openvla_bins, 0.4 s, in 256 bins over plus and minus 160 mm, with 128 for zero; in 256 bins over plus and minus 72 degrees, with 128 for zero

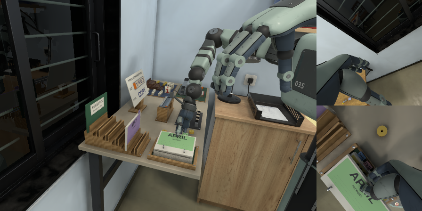R 78 123 817, -31 72 -62, -8 63 77, 1, tips 12 33 104, 16 48 105, 4 46 105, -11 45 102. L 126 -28 264, -8 91 40, 99 1 17, 81, tips 13 10 103, 18 -89 104, 3 -89 105, -11 -90 102. Base. Camera 1315, 8 -91 -40

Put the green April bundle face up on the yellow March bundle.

128 129 128 133 129 127 0 127 107 141 128 140 134 128 134 132 127 132 130 128 128 128 128 128 128 255 128 128 128 128 128 128 128 128 128 128 128 128 128 128 128
